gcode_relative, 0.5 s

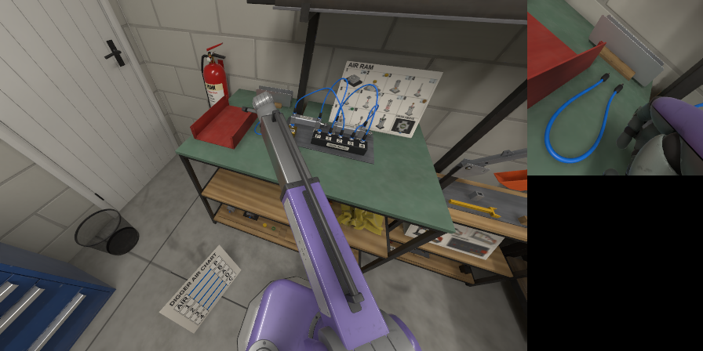R 742 436 873, 7 2 -100, 100 2 7, 9, tips 17 28 104, 17 68 105, 7 36 87, -9 31 78, -18 32 70. Base. Head 20 50. Camera 28 199 1396, 60 22 -77, 34 -94 0

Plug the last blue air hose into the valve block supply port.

G91 G1 X-6.3 Y2.9 Z-1.9 A3.1 B1.8 C-1.5 S9.0
